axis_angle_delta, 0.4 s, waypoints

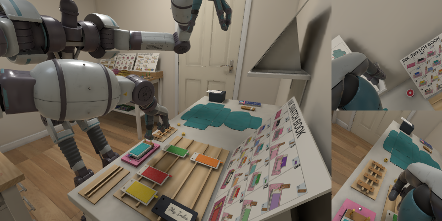R 550 22 75, 0 -1 -100, 5 100 -1, 35, tips 23 20 140, 23 95 141, 9 55 93. L 659 239 496, 0 0 -100, -100 0 0, 119, tips 22 14 152, 30 -130 154, 6 -130 154. Base. Camera 906 -455 412, -51 78 -36, 84 54 -2

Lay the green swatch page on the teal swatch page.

right position: 6.5 1.3 -1.9; rotation: 0.08 0.13 0.99 2.9; gripper: 3.4; thumb: 0.0 0.0 0.0; index: 0.0 0.0 0.0; middle: 0.0 0.0 -0.1
left position: 0.1 0.0 0.0; rotation: -0.63 0.77 -0.07 0.1
base: 0.0 0.0 0.0
